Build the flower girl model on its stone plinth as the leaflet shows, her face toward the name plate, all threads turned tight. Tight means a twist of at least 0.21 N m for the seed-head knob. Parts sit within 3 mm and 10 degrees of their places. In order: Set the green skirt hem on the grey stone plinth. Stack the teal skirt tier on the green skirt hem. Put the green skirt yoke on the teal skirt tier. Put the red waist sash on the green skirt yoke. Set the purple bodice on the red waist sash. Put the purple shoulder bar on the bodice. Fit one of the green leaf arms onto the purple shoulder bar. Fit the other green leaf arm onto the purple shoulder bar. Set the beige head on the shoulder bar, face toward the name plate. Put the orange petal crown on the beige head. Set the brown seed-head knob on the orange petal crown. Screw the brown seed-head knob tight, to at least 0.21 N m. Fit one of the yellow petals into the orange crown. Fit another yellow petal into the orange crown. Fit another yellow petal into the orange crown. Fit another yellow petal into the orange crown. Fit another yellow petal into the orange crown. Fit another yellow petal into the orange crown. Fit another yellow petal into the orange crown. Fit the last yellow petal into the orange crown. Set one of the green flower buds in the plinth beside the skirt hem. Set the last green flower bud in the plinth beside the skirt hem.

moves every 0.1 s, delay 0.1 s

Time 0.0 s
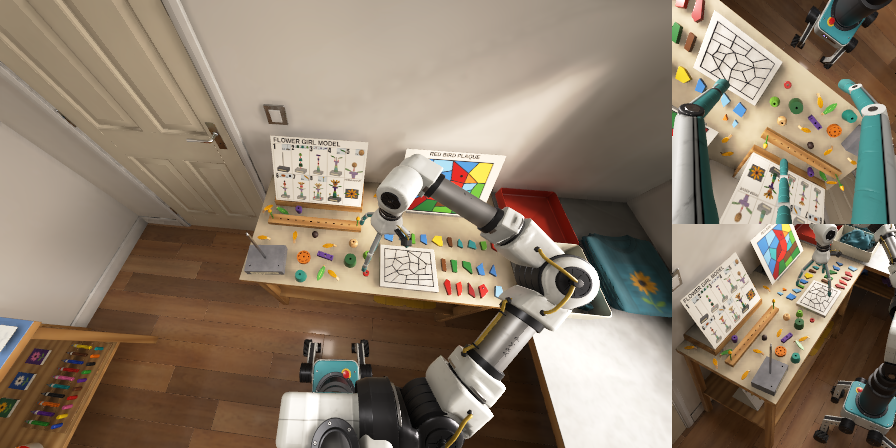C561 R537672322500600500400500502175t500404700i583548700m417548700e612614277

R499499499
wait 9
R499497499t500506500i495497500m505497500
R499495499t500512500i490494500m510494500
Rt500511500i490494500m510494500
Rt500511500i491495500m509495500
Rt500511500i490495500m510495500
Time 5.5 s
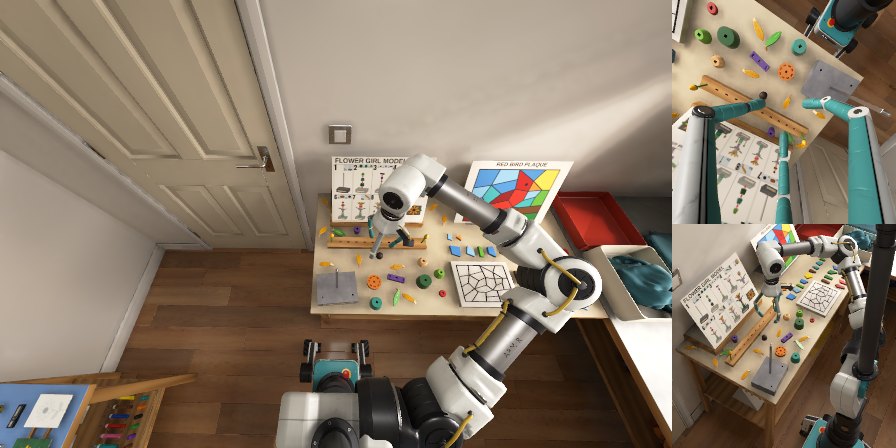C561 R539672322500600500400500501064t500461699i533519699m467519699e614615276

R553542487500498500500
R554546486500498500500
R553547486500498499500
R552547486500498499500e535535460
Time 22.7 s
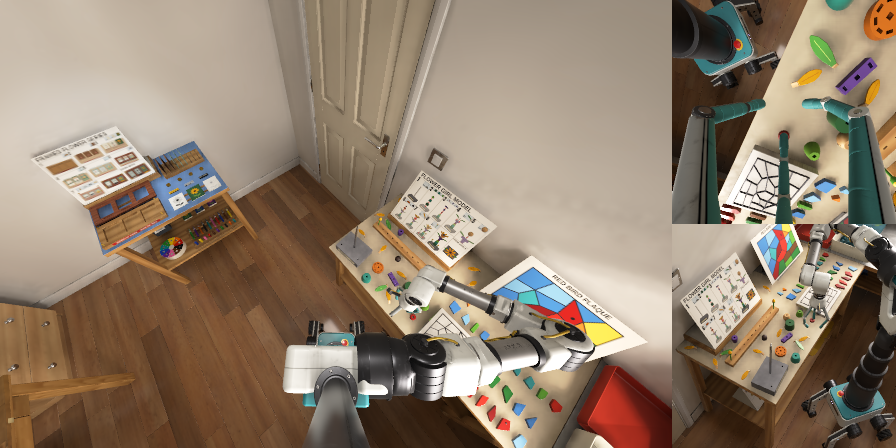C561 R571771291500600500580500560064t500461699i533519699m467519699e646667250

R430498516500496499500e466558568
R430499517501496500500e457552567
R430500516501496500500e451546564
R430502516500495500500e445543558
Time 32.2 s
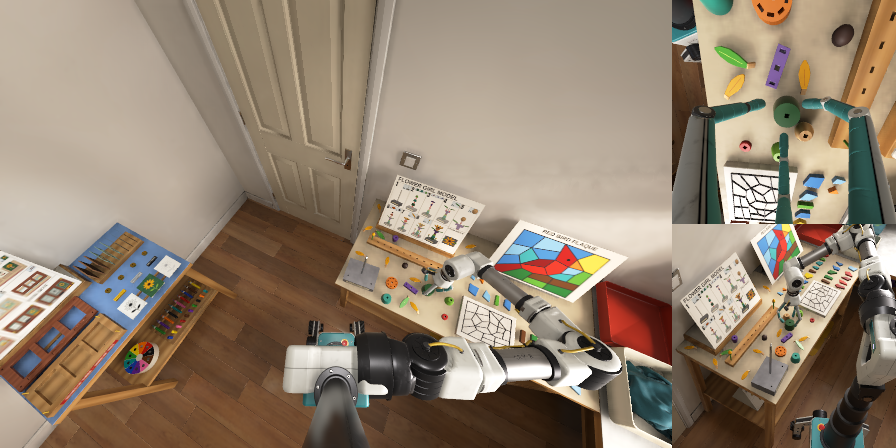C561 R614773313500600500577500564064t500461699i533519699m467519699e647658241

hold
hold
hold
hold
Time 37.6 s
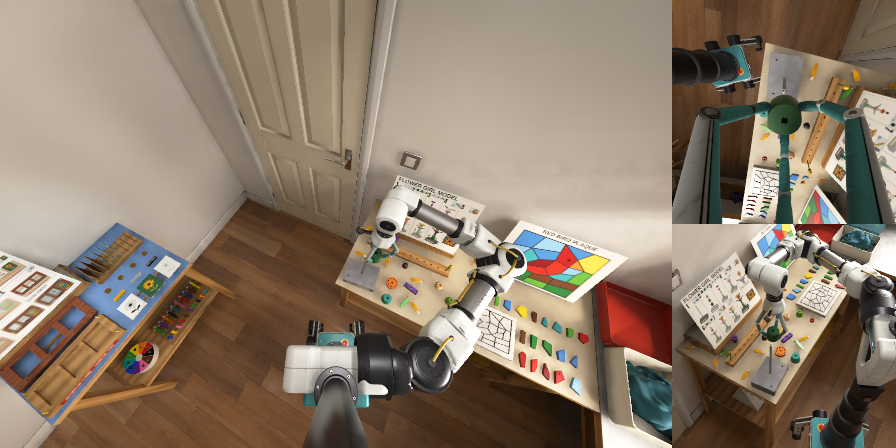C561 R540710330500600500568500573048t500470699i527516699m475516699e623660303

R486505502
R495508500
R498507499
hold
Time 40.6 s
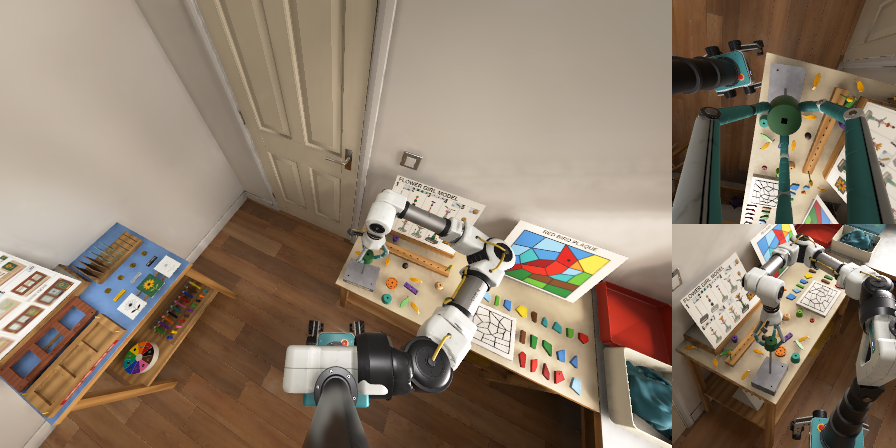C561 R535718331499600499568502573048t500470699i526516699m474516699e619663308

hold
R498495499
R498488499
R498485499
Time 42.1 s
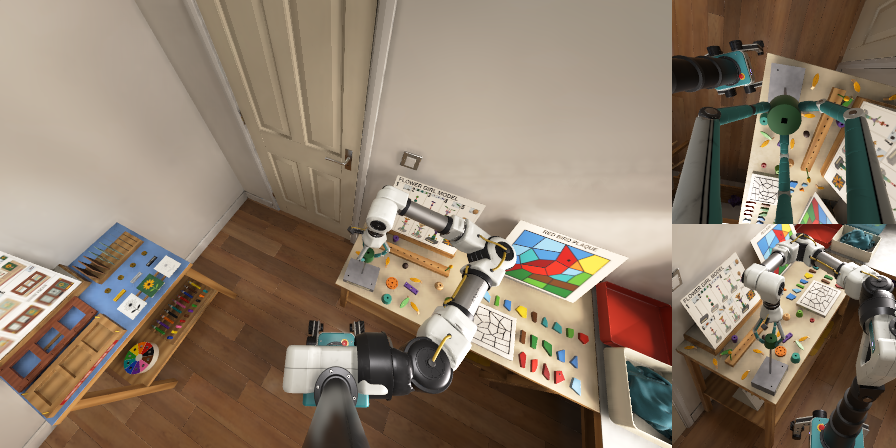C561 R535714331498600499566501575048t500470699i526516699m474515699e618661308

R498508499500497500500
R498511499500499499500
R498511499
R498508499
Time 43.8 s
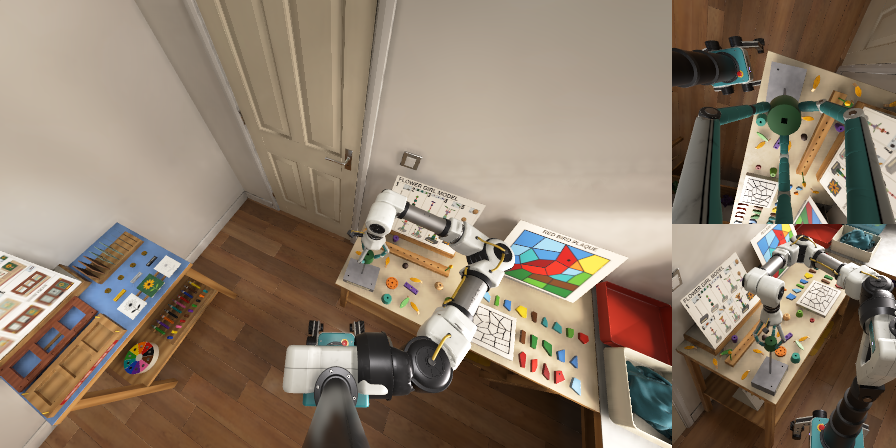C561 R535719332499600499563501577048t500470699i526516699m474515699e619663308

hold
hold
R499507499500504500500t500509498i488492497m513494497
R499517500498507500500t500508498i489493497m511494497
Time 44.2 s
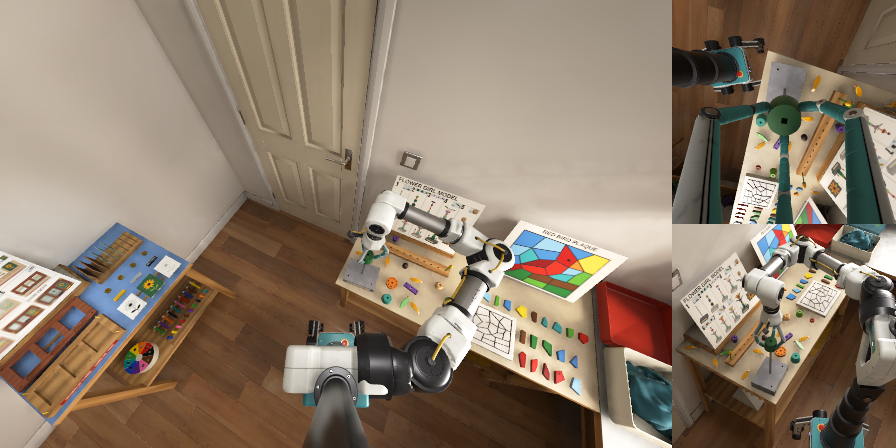C561 R535719332499600499563501577048t500470699i526516699m474516699e619664308

R498530501493506498500t500507499i490494498m510495498
R497539503488504496500t500506499i491494498
R497545503485501495500m509495498e485521510
R497547504484500495500m509496498e481520512
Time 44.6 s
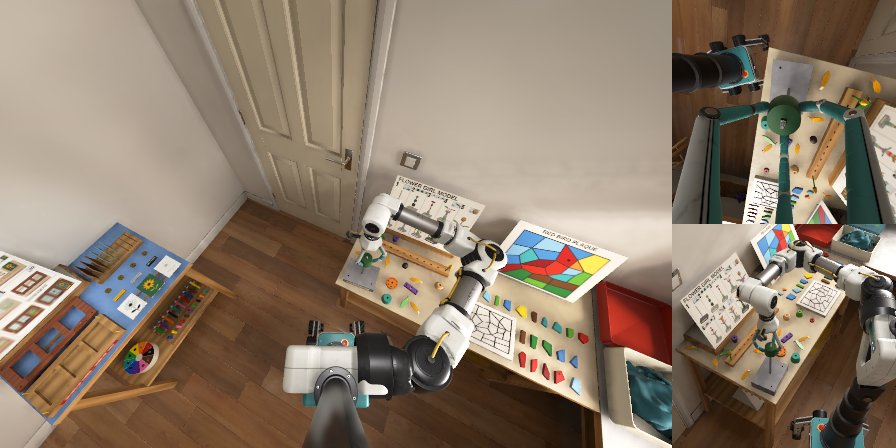C561 R535731332501599489569507572048t500469699i526516699m474516699e617668309

R498547504483500495500i492495499
R498547503484500495500
R498547502489500496500t500506499i493496499m508495498
R499547500494500497500
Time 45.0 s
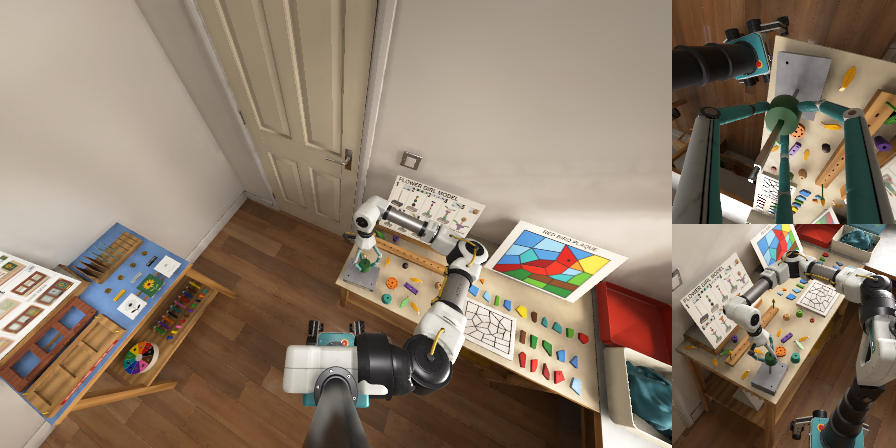C561 R535748332507595469569517570048t500469699i526515699m474517700e609676313

R499546499
R500545498
R500541498
R500534498
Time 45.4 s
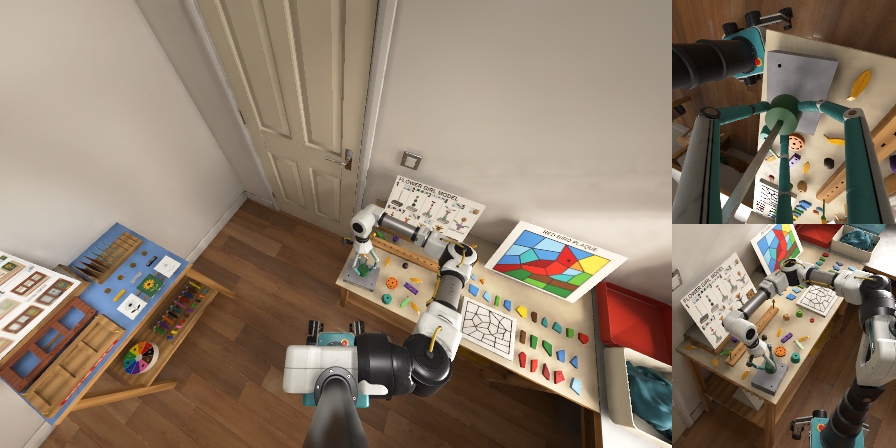C561 R535764332509594466570519569049t500469699i526515699m474516700e606684314

R499523498
R499514498
Ri492496499m508493498
hold
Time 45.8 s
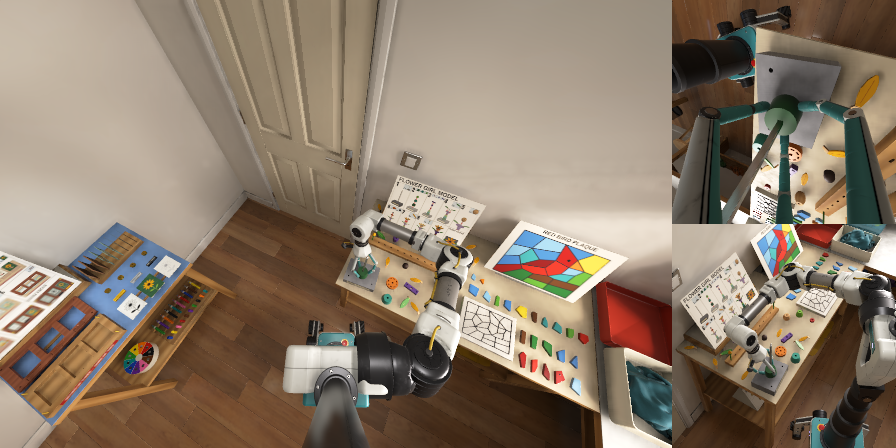C561 R535772332509594466570519569049t500469699i526516699m473516699e604688313

hold
R499499499
hold
hold
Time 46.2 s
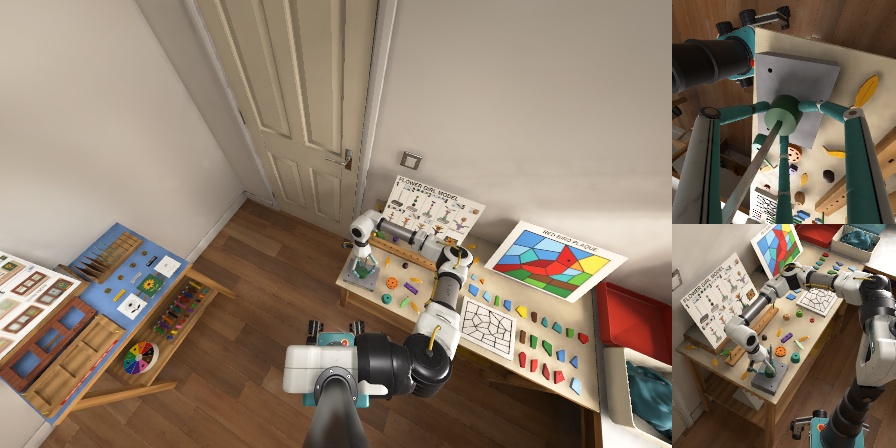C561 R535772332509594467570518569049t500469699i526516699m473516700e604688313

hold
R499499499500500500500
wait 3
Rt500504499i495497499m506496499
R500500498t500501500i499499500m502499500
R500501497499500500500t500499500i501500500m499500500
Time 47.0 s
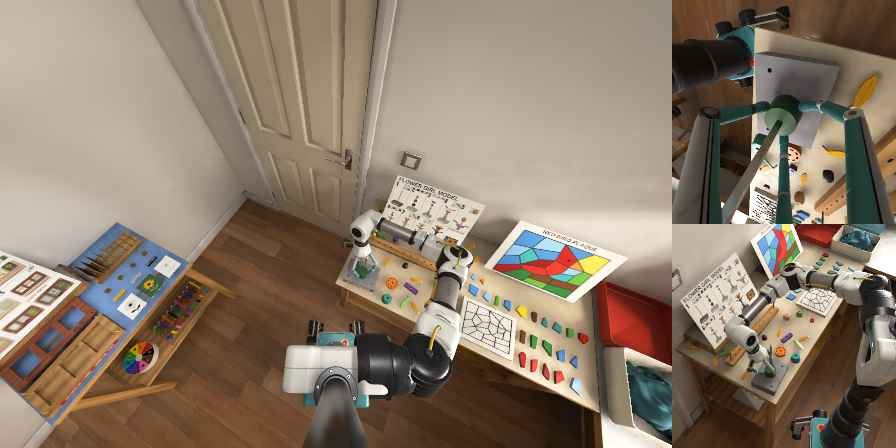C561 R535772332509594467570518569050t500469699i526516699m473516700e604688313

Rt500499500i501501500m499501500
Rt500498500i501501500m498501500
Rt500498500i501500500m498501500
Rt500494500i504502500m495503500
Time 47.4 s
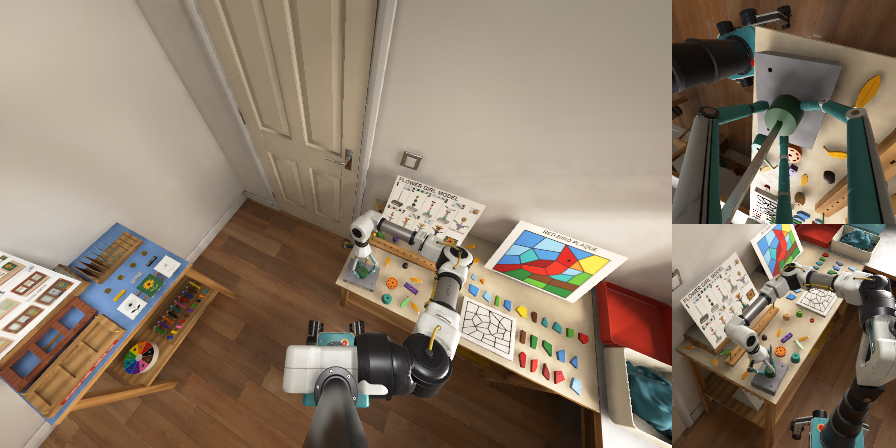C561 R535773332509594466570519569055t500467700i530518699m471517700e604688313

Ri505502500
Rt500496500
Ri502500500
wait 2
R499496499
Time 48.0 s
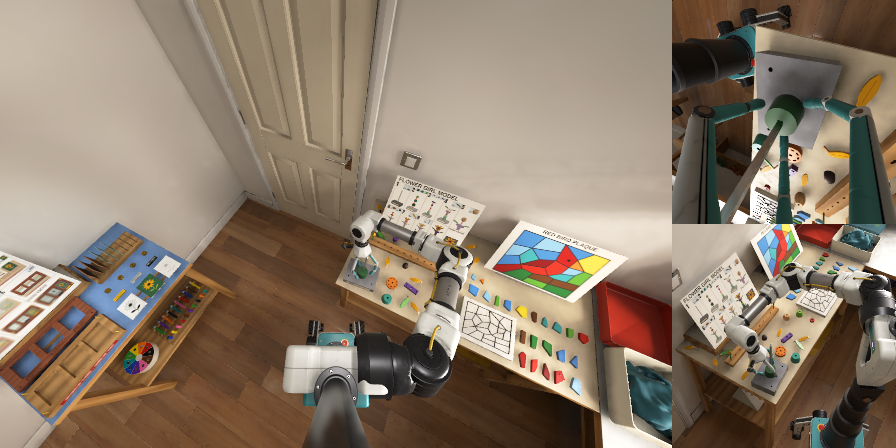C561 R535773332509594466570519569066t500461700i534520699m467519700e604688313

R499486499
R500471499
R502451498502500501500
R506438496504499502500
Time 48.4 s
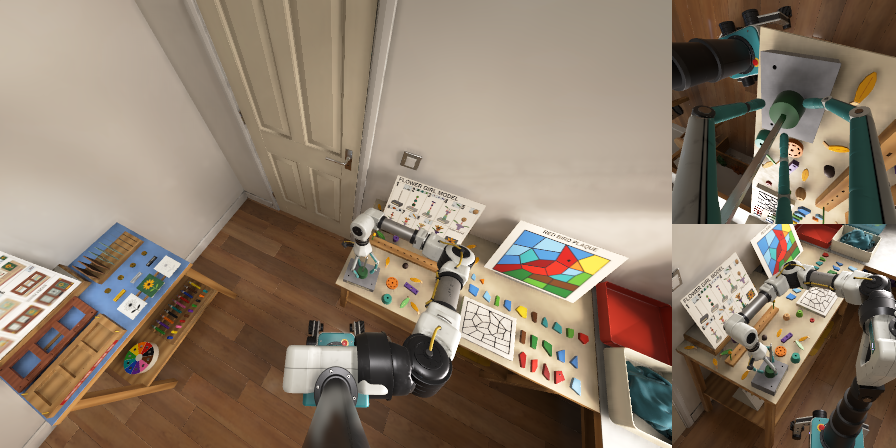C561 R535767332509594466570519569066t500461700i534520699m467520700e605687313

R516437491505498502500
R527446486506498502500
R541463480506497502500
R552479475506497502500
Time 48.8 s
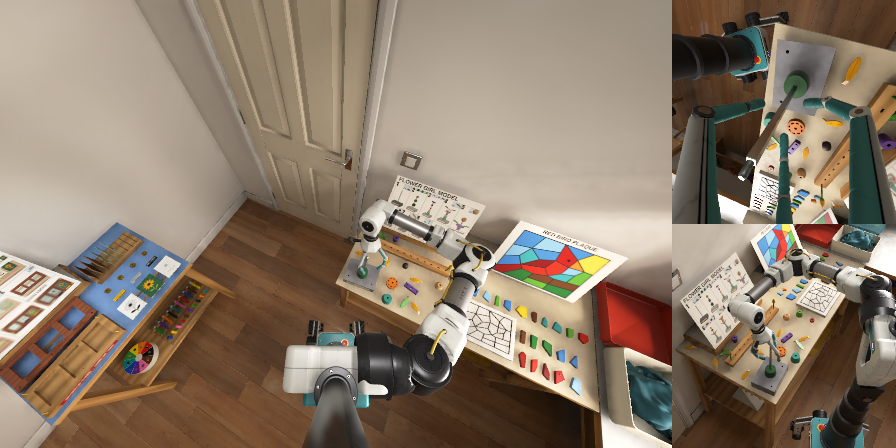C561 R542746329506596473568515572066t500461700i535520699m467520700e615677309

R560498471506497502500
R562513468507497502500
R559527465507497502500
R552536465507497502500
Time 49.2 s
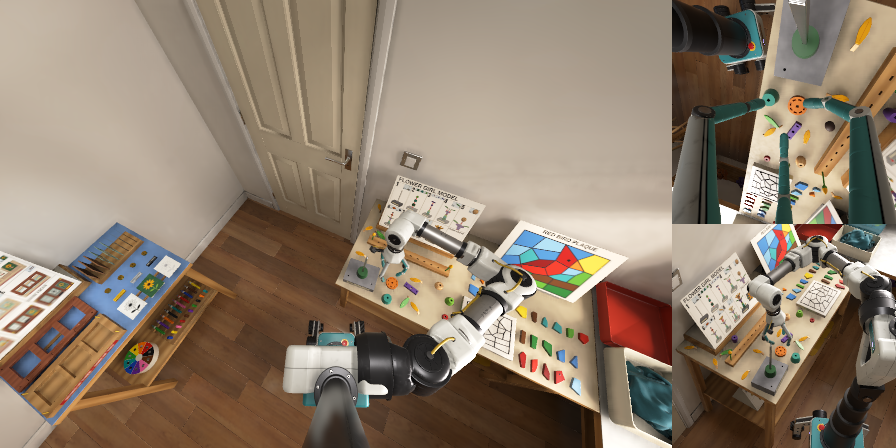C561 R563747320504598482564511576066t500461700i535520699m467520700e632672289

R541544465507497502500
R528547466507497502500
R509545469507497502500
R491540474507498501500
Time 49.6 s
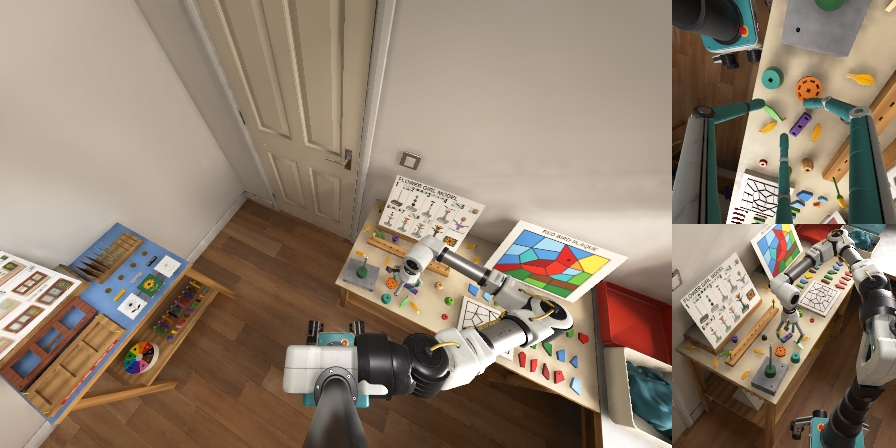C561 R576763309502600491561506579066t500461700i535520699m467520700e643669265

R474531481506498501500
R467522486505498501500e495512513
R469513491504499501500
R478506495
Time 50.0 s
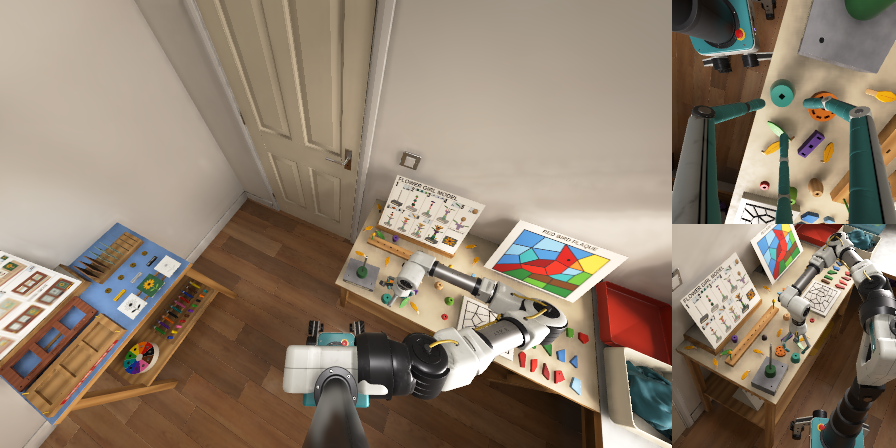C561 R568774303501600498559501581066t500461700i535520699m466520700e643673265

R488502497
hold
hold
Rt500501500m501499500
Ri499500500
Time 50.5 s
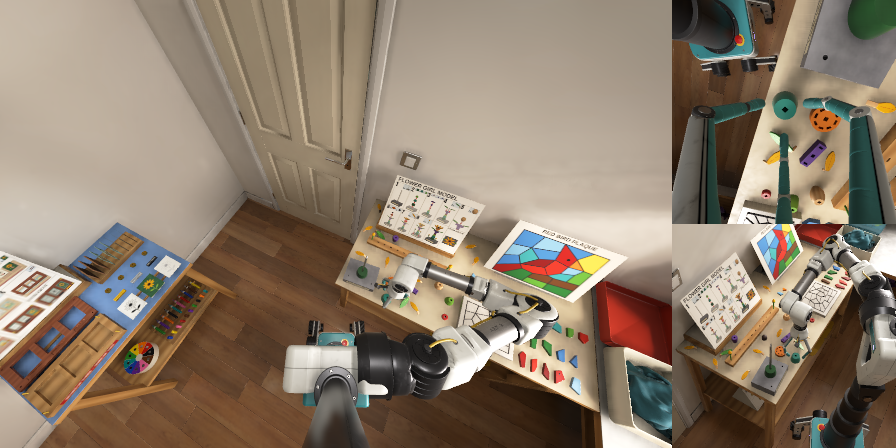C561 R565775302500600499559500581066t500461700i535520699m467519700e641675268

Rt500506499i493496499m507496499
Rt500503500i498499500m502499500
Rt500503500i497498500m503498500
Rt500499500i501500500m498501500
hold
Rt500499500
hold
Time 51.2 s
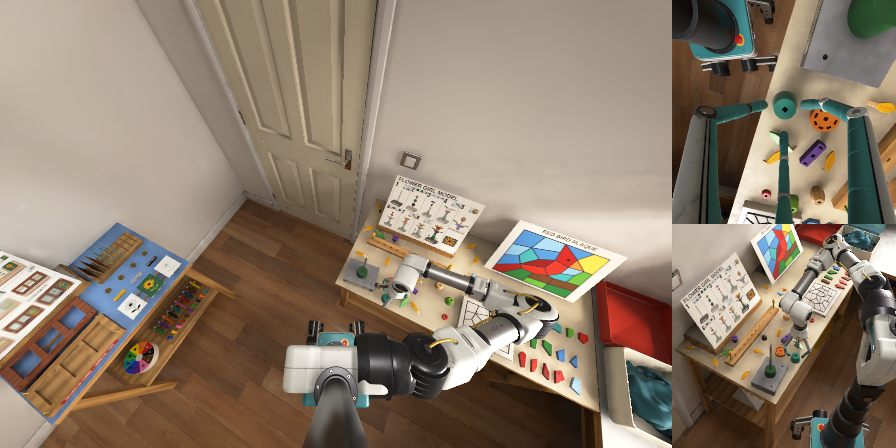C561 R565775302500600499559500581058t500464699i531518699m469518699e641675268

hold
hold
hold
R498499499
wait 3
R498514500501499500500
R497528500
R497531500
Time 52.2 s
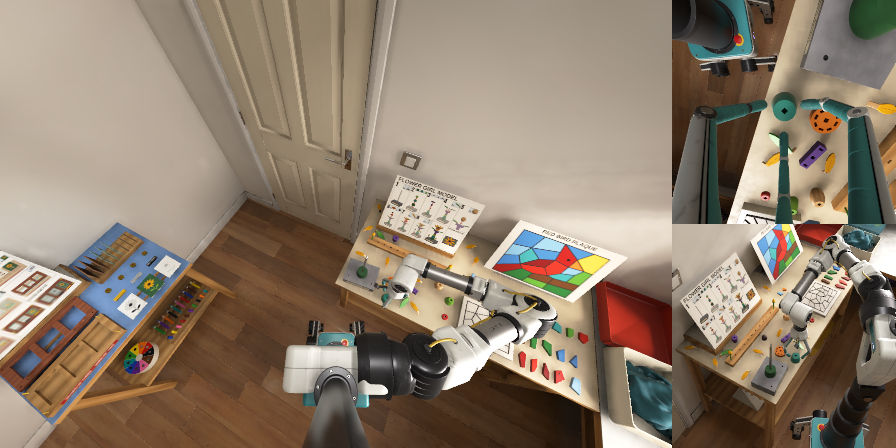C561 R565778302500600500559500581059t500464699i531518699m469518699e641676269

R498523500
R499512499
hold
hold
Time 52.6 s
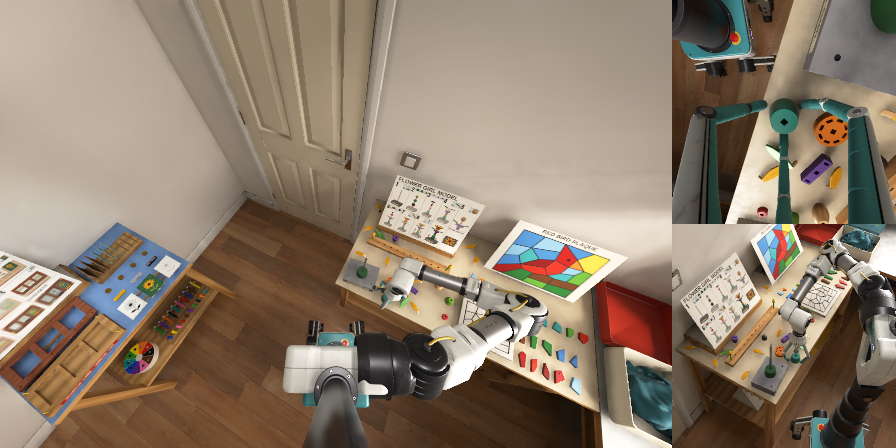C561 R564786302500600500559500581059t500464699i531518699m469518699e639680270

hold
Rt500502500i498499500m502499500
Rt500508500i493497500m507496500
Rt500502500i499500500m501499500
Rt500505499i494497499m507496499
Rt500502500i499499500m502499500
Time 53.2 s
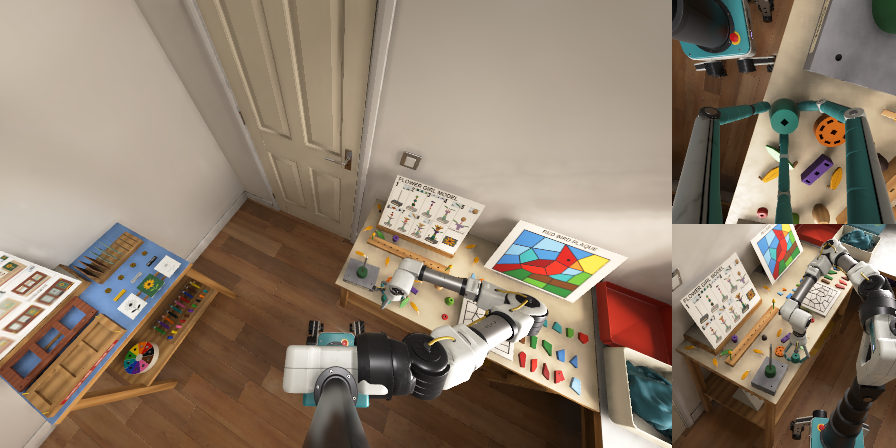C561 R564786302500600500559500581049t500469699i527516699m473515699e639680270

Rt500504501i497498501m504498501
Rt500499501i501501501m500500501
Rt500503499i495497499m506497498
Rt500508497i489494497m511494496
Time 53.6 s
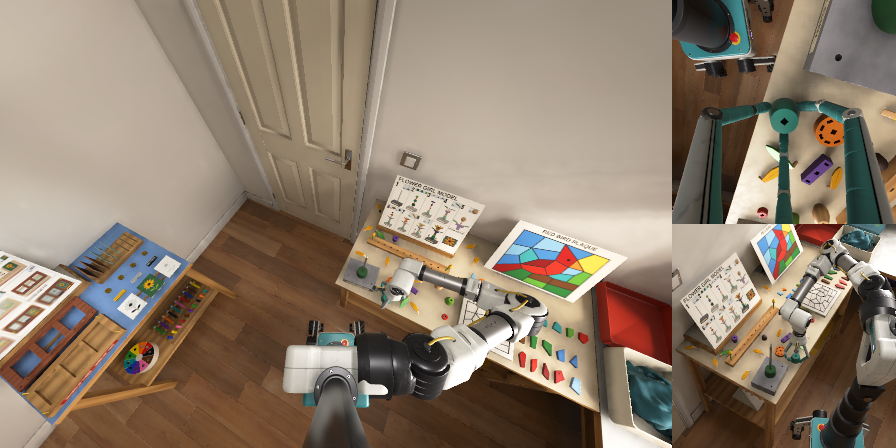C561 R564786302500600500559500581046t500471700i526515700m475514700e639680270

Rt500510497i486492496m514492496
hold
hold
R499488499500499500500
R499474500500498500500
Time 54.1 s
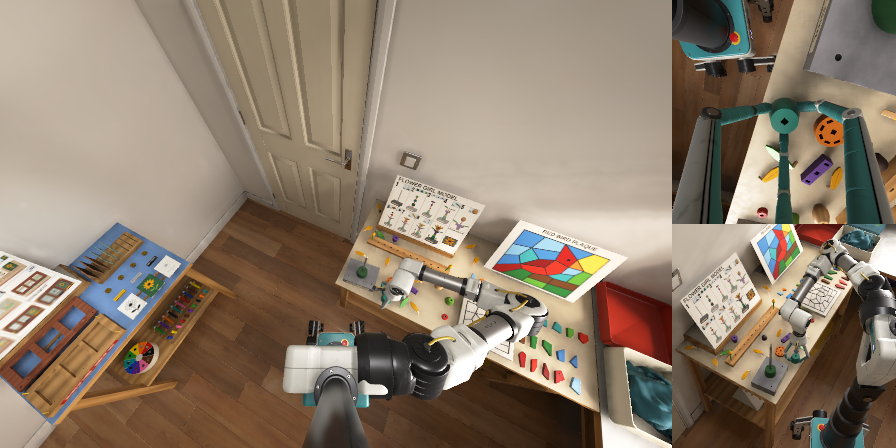C561 R564786302500600500559500581042t500473699i525514699m477513699e639680270

R498454501500496500500
R497439501500494500500
R495430502500493500500
R494427504500492500500
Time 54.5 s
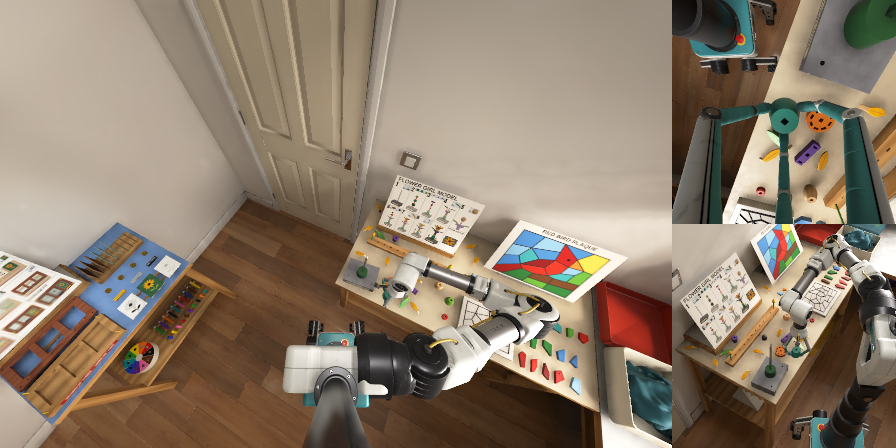C561 R564769303500600501554500584042t500473699i525514699m477513699e641675268

R491427506499492500500
R489428509499492500500e500480509
R486429512499491500500e496481518
R483431515500491499500e493483526
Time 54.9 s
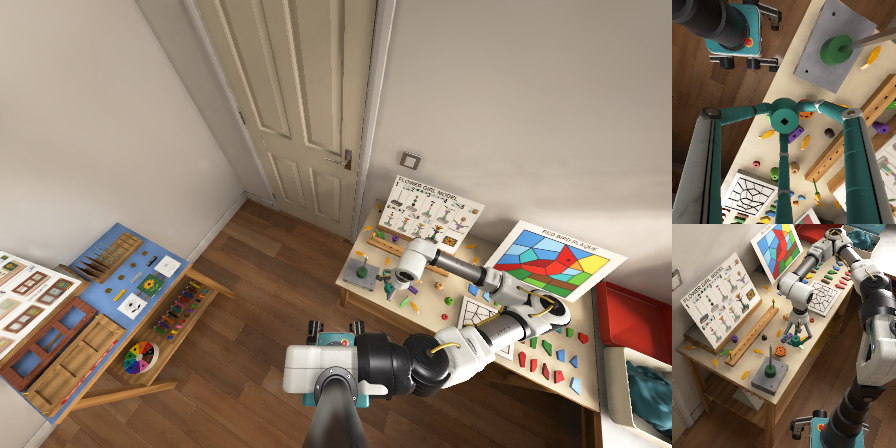C561 R561744306499600500546500589042t500473699i525514699m477513699e642668270

R477434519500490499500e486485537
R472438524500490499500
R466445531499489500500
R461454537499488500500
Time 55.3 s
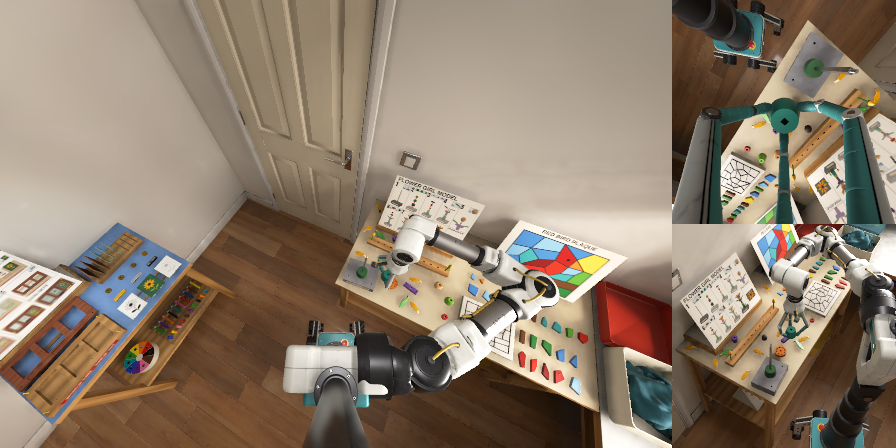C561 R553721314500600501534499594042t500473699i525514699m477513699e637662283

R457470540500487500500
R456485540501487500500
R465498531501489500500i486494496
R476505520501491500500
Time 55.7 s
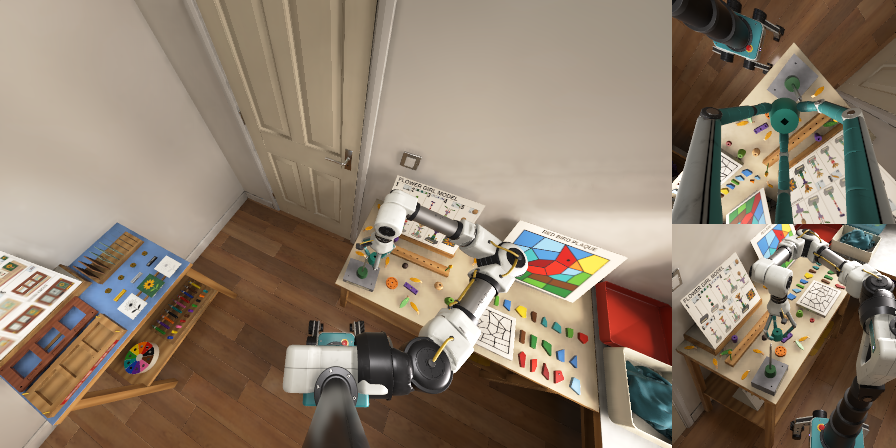C561 R539711327500600500519500598042t500473699i525514699m477513699e623659303

R488509509501494500500
R495509503
R498506500e503501497
R499503499e505500496
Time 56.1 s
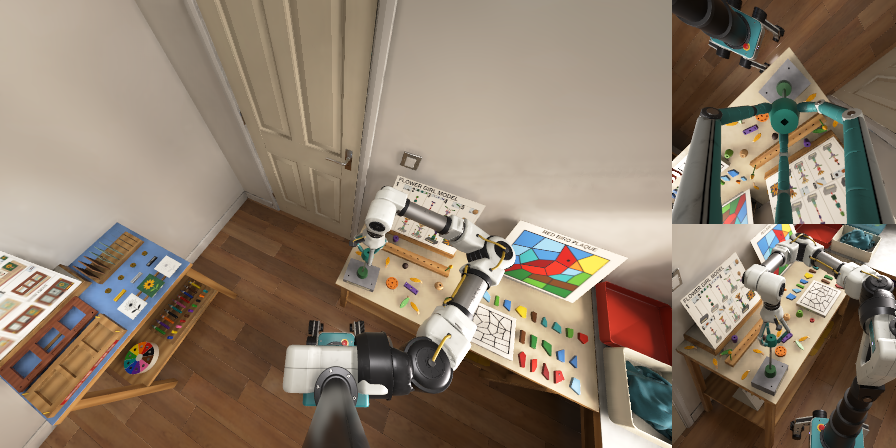C561 R535714331500600500512500599042t500473699i524515699m476513699e618661309

Re505498496
hold
hold
hold
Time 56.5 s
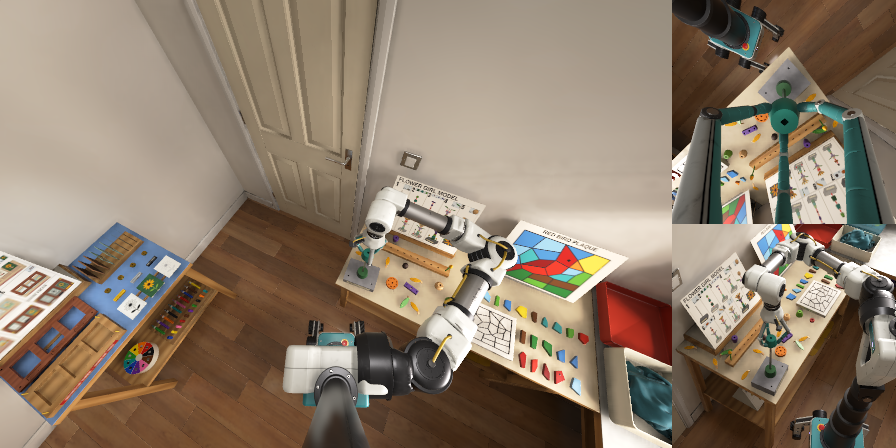C561 R535715331500600500512500599042t500473699i524515699m476513699e618660308

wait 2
R499502499
R499505499499501500500
R499508498499501499500i487493496m514494496
R499510499
R498511499
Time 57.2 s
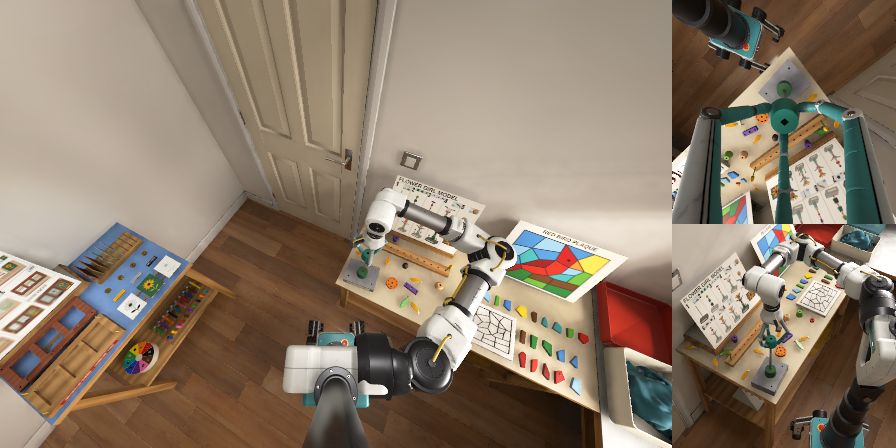C561 R535716331500600500513500599042t500473699i524514699m476513699e618661308

R498511498
R499508498
hold
hold
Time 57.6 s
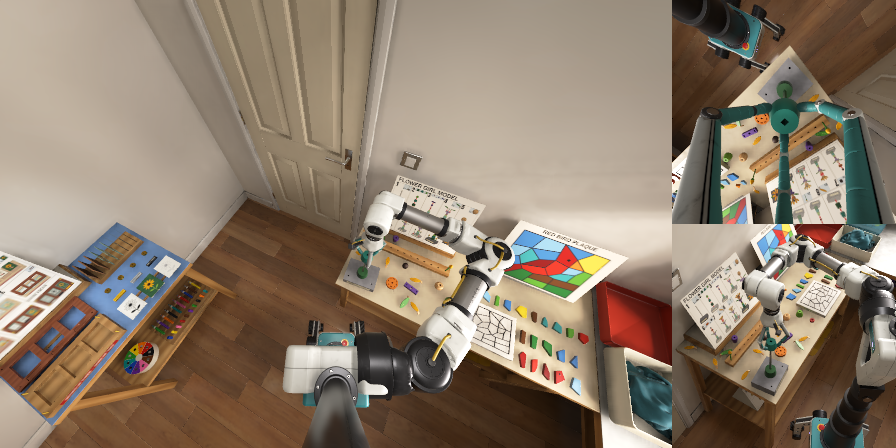C561 R535720331500600499513500599042t500473698i525515699m477514699e618662308

hold
R499498499500496499500
R499495499500493499500
R498495498
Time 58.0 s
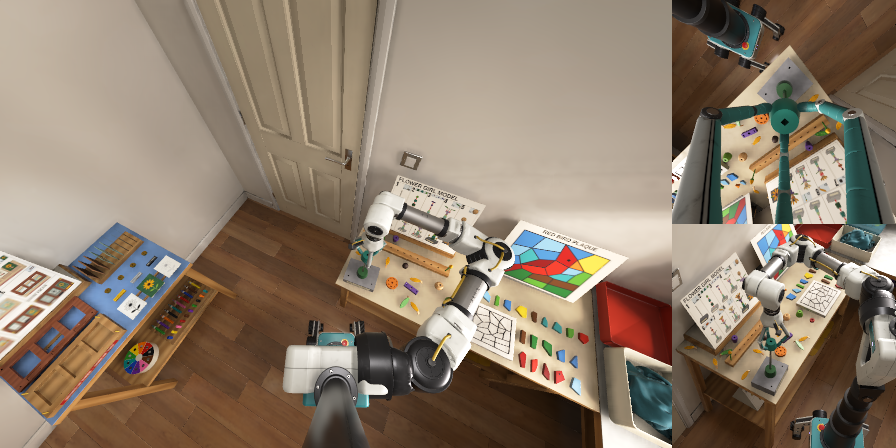C561 R535720331501600500512500599042t500473698i525515699m477514699e618662308

R498496498500497500500
R499500498
R499503499
R499505499
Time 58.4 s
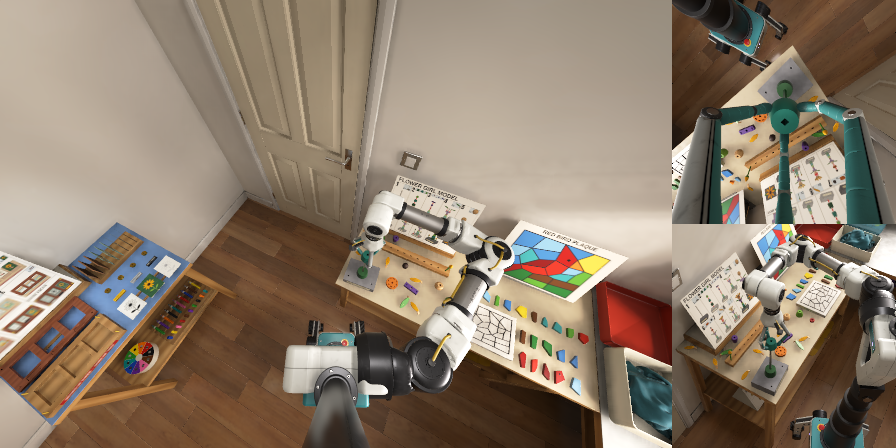C561 R535719331501600500507500600042t500473698i525514699m477514699e618662309

R498505499
hold
hold
R499503499499500500500
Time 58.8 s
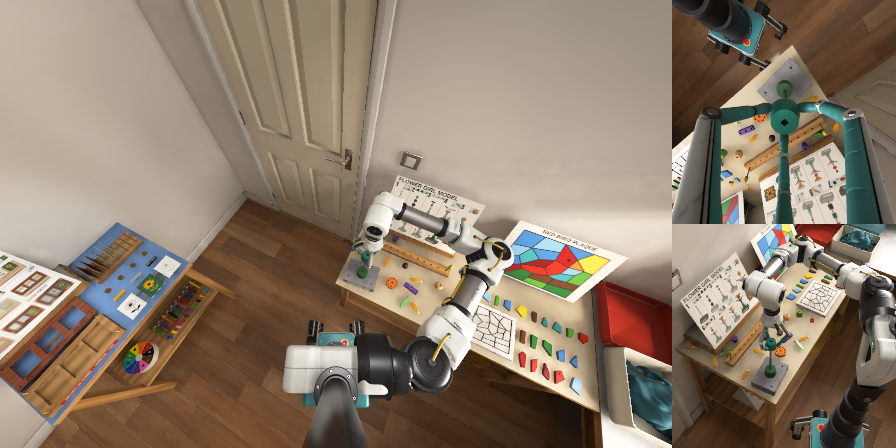C561 R535721331501600500507500600042t500473698i524515698m476514699e618663309

hold
hold
R499495498
R498488498
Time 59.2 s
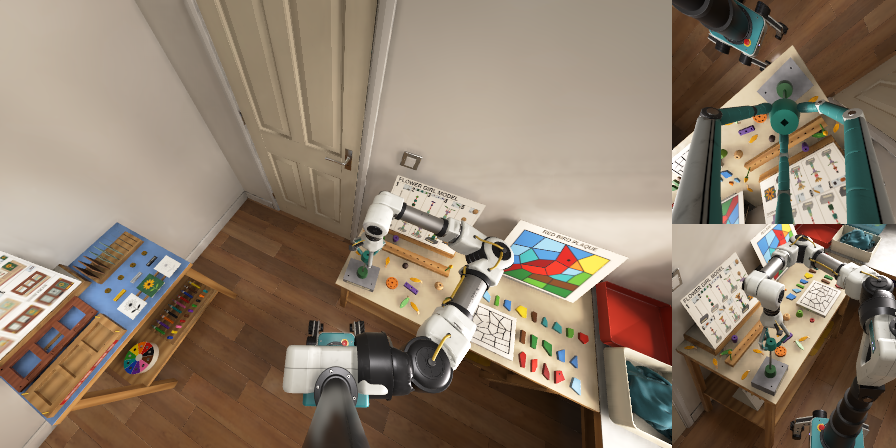C561 R535721332501600499507500600042t500473698i524515698m476514699e618663309

R498485498
R498486499
hold
R499496499
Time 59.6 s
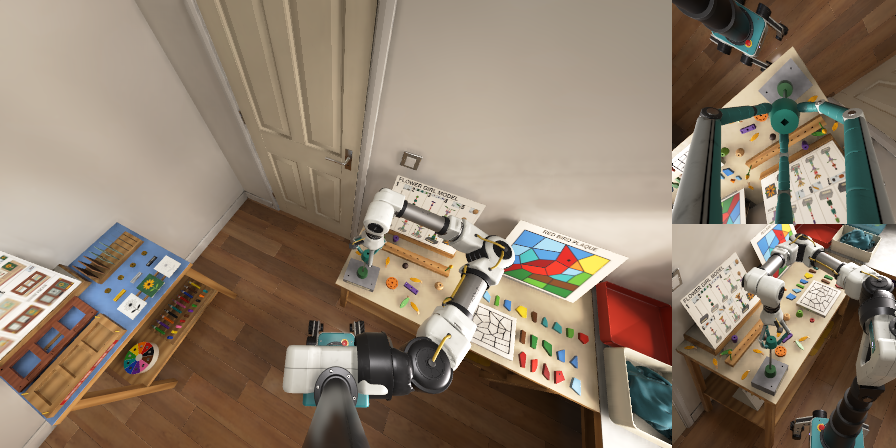C561 R535716331501600499507501600042t500473698i524515698m476514699e618661309

hold
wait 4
R500499499500499500500
R501500499500499501500
R500503499500499501500t500507499
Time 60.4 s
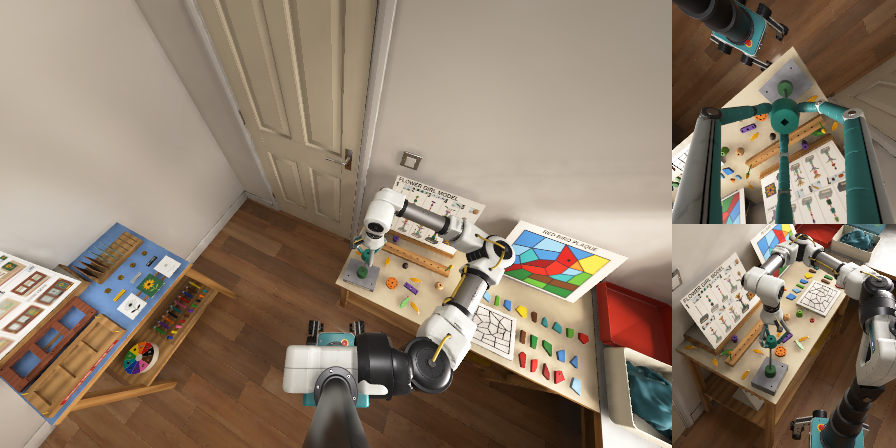C561 R535716331501600499506501600042t500473698i524515698m476514699e618661309

R500507498
R499511499
R499512499
R499508499
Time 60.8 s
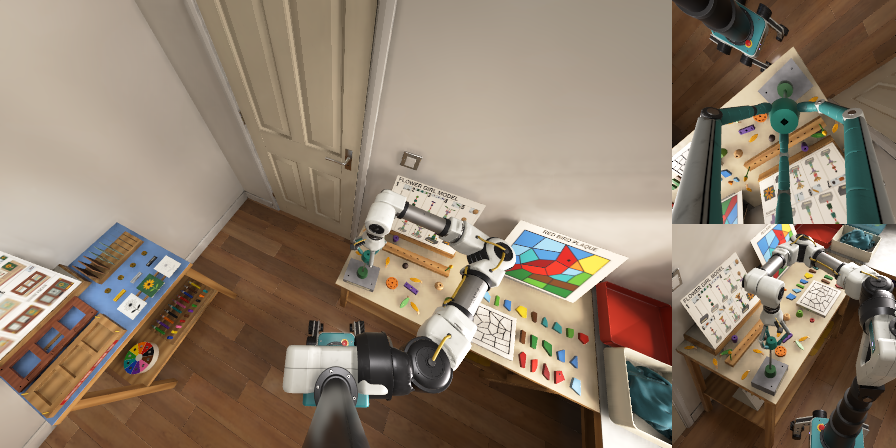C561 R536719331500600499505501600042t500473699i524514698m477514699e619662308

hold
hold
R499498499499500500500
R499495499
hold
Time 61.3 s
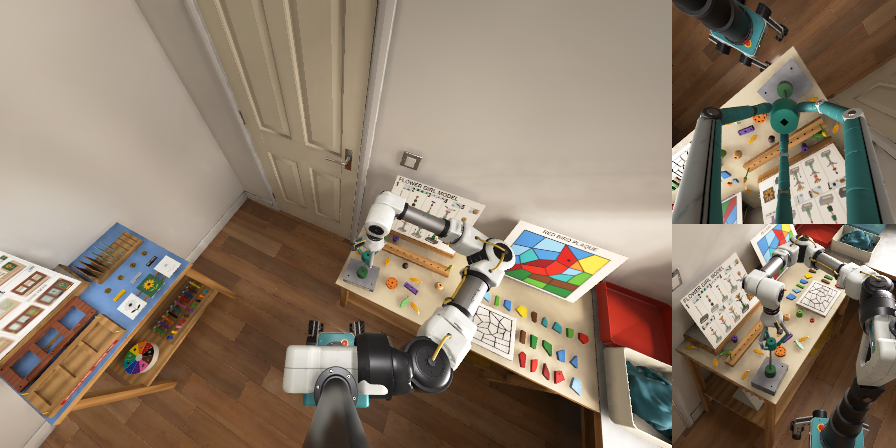C561 R536720331500600499506501600042t500473699i524514698m476514699e619663308

hold
R498500499500500499500
R498503499
R499505499
